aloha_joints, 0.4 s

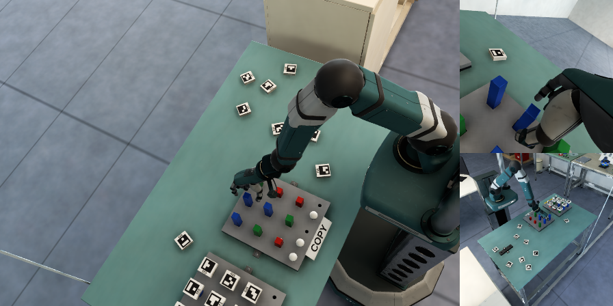R joints -34 40 126 -25 24, 455 299 93, -7 24 -97, 96 26 -1, 39, tips 16 10 124, 15 84 126, 6 43 74. Torso joints 755. Base. Camera 86 622 1322, 36 -31 -88, -82 -55 -15
[-0.593, 0.690, 2.207, -0.436, 0.411, 0.41, 0.016, 0.010, 0.124, 0.015, 0.084, 0.126, 0.006, 0.043, 0.074, 0.755, 0.000, 0.000, 0.000]

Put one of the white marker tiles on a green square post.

[-0.541, 0.622, 2.269, -0.452, 0.460, 0.41, 0.016, 0.010, 0.124, 0.015, 0.085, 0.125, 0.006, 0.043, 0.074, 0.755, 0.000, 0.000, 0.000]
